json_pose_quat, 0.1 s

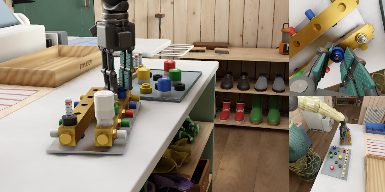R 695 165 90, -1 1 -100, -75 -66 0, 28. Camera 471 1144 350, 15 -95 -28, -99 -15 -2
{"arm": {"position": [0.695, 0.165, 0.090], "rotation": [0.002, -0.910, 0.414, 0.004], "gripper": 0.028}}

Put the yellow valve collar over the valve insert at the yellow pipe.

{"arm": {"position": [0.695, 0.164, 0.097], "rotation": [0.002, -0.911, 0.413, 0.004]}}
